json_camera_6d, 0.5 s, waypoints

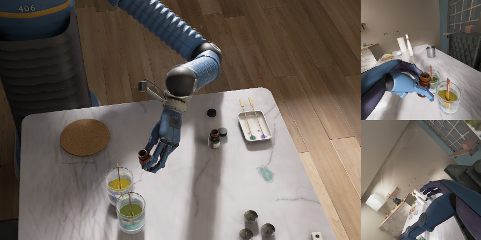R -512 -33 1223, 98 10 -19, -21 71 -68, 116, tips 15 -27 139, 23 111 142, 6 111 142, -11 111 137. L -96 107 1386, -54 75 38, -27 -58 77, 40, tips 15 -16 145, 24 -71 142, 6 -72 142, -9 -36 58. Camera 1243, 2 -68 -73
{"right": {"position": [-0.512, -0.033, 1.223], "rotation": [-0.065, -0.699, -0.712, -0.207, 0.707, -0.676], "gripper": 0.116, "thumb": [0.015, -0.027, 0.139], "index": [0.023, 0.111, 0.142], "middle": [0.006, 0.111, 0.142], "ring": [-0.011, 0.111, 0.137]}, "left": {"position": [-0.096, 0.107, 1.386], "rotation": [-0.800, -0.308, -0.515, -0.272, -0.580, 0.768], "gripper": 0.040, "thumb": [0.015, -0.016, 0.145], "index": [0.024, -0.071, 0.142], "middle": [0.006, -0.072, 0.142], "ring": [-0.009, -0.036, 0.058]}}

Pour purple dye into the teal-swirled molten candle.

{"right": {"position": [-0.513, -0.033, 1.223], "rotation": [-0.065, -0.700, -0.711, -0.206, 0.707, -0.677], "gripper": 0.116, "thumb": [0.015, -0.027, 0.139], "index": [0.023, 0.111, 0.142], "middle": [0.006, 0.111, 0.142], "ring": [-0.011, 0.111, 0.137]}, "left": {"position": [-0.077, 0.186, 1.341], "rotation": [-0.888, -0.150, -0.435, -0.303, -0.522, 0.797], "gripper": 0.025, "thumb": [0.016, -0.024, 0.145], "index": [0.023, -0.065, 0.140], "middle": [0.006, -0.067, 0.141], "ring": [-0.009, -0.035, 0.059]}}
